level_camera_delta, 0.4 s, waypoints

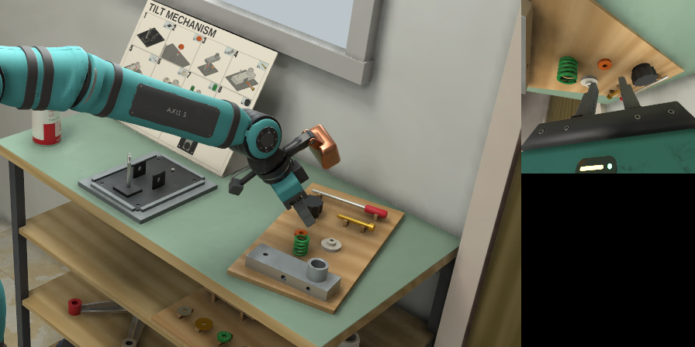R 174 898 1454, 53 83 18, -31 0 95, 38. Camera 962, 5 49 87, 100 -10 0

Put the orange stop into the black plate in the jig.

R500536500500499500500
